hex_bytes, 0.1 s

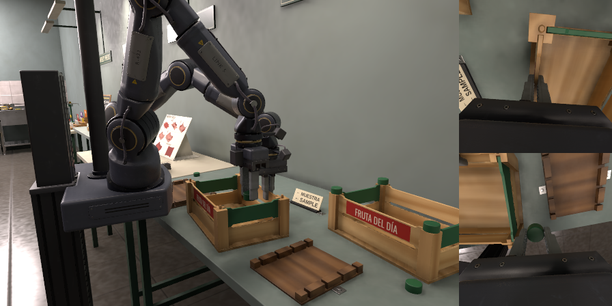R 43 262 782, 0 100 0, 44 0 -90, 31. L 110 333 965, 0 100 -1, -92 0 -38, 5. Base. Camera 433, -1 20 98, 100 3 0

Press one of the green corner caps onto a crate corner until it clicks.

800800800800800800FFF7FE802807800800800C80800800800
